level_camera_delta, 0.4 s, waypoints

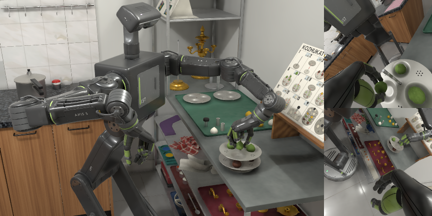R -96 578 997, -17 97 -15, 70 23 68, 18, tips 15 31 124, 23 63 126, 6 63 125, -10 40 66, -21 39 60. L 302 675 1285, -3 100 0, 97 3 -26, 23, tips 15 -27 124, 24 -64 126, 6 -66 125, -10 -43 56, -22 -41 51. Base. Camera 800, 0 37 93, 100 1 0

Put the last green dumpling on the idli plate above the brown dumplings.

R500500500500500500499t500501500i500500500m500500500r500500500l500500500 L503536500501501500485t501492498i499504499m500503499r500500500l500500500 B500500500
